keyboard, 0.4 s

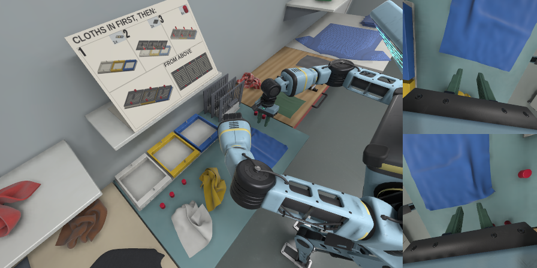R 268 730 677, -3 99 -10, -71 5 70, 32. L 97 728 497, 9 100 0, 72 -6 -69, 34. Base. Camera 821, -7 76 65, 100 9 0

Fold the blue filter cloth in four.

R> d24 r1 s26 i5 l1 z4 L> d27 s23 k1 j4
